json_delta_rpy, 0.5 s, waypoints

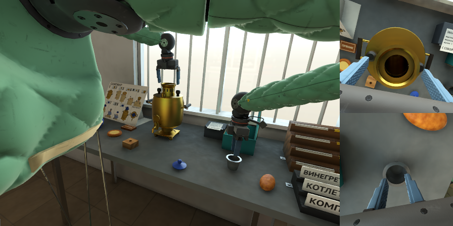R 569 -441 86, 0 1 -100, -94 -34 0, 34. L 742 -29 333, 17 0 -99, -1 -100 0, 108. Base. Camera -143 -465 437, 87 41 -28, 44 -90 3

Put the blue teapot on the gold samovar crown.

{"right": {"position": {"x": -0.7, "y": 0.6, "z": 0.7}}, "left": {"position": {"x": -15.6, "y": 93.7, "z": 35.3}, "rotation": {"roll": -0.1, "pitch": 1.4, "yaw": 7.3}}}
